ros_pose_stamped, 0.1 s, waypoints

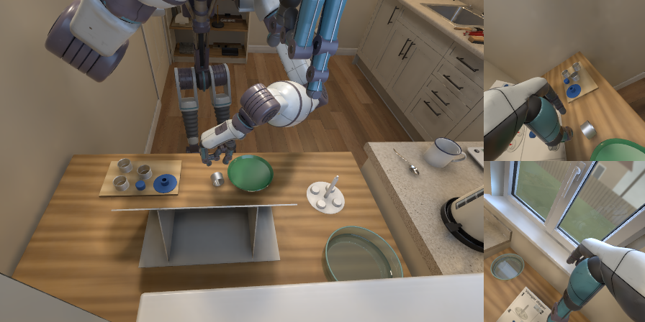R 767 4 601, 0 0 -100, 100 0 0, 83, tips 21 -14 152, 22 125 154, 9 55 93. L 546 -61 150, 4 0 -100, 8 100 0, 18, tips 21 -31 153, 22 -85 155, 9 -54 93. Base. Camera 1060 -165 761, -61 23 -76, 28 96 6
right_pose: {position: {x: 0.7666, y: 0.0044, z: 0.6009}, orientation: {x: -0.707, y: -0.707, z: 0.000, w: 0.002}}
right_gripper: {position: 0.0834}
right_thumb: {thumb_x: 0.0214, thumb_y: -0.0138, thumb_z: 0.1519}
right_index: {index_x: 0.0220, index_y: 0.1255, index_z: 0.1541}
right_middle: {middle_x: 0.0085, middle_y: 0.0546, middle_z: 0.0933}
left_pose: {position: {x: 0.5460, y: -0.0613, z: 0.1499}, orientation: {x: 0.042, y: 0.999, z: 0.001, w: 0.018}}
left_gripper: {position: 0.0185}
left_thumb: {thumb_x: 0.0212, thumb_y: -0.0308, thumb_z: 0.1534}
left_index: {index_x: 0.0224, index_y: -0.0852, index_z: 0.1551}
left_middle: {middle_x: 0.0089, middle_y: -0.0541, middle_z: 0.0925}
base: {forward: 0.0000, left: 0.0000, turn_left: 0.000}

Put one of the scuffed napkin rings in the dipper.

right_pose: {position: {x: 0.7664, y: 0.0046, z: 0.6010}, orientation: {x: -0.707, y: -0.707, z: 0.000, w: 0.000}}
right_gripper: {position: 0.0841}
right_thumb: {thumb_x: 0.0212, thumb_y: -0.0135, thumb_z: 0.1519}
right_index: {index_x: 0.0218, index_y: 0.1296, index_z: 0.1525}
right_middle: {middle_x: 0.0083, middle_y: 0.0548, middle_z: 0.0928}
left_pose: {position: {x: 0.5273, y: -0.0637, z: 0.1319}, orientation: {x: 0.025, y: 0.990, z: 0.005, w: 0.142}}
left_gripper: {position: 0.0425}
left_thumb: {thumb_x: 0.0212, thumb_y: -0.0132, thumb_z: 0.1534}
left_index: {index_x: 0.0208, index_y: -0.1031, index_z: 0.1551}
left_middle: {middle_x: 0.0088, middle_y: -0.0547, middle_z: 0.0930}
base: {forward: 0.0001, left: 0.0001, turn_left: 0.000}
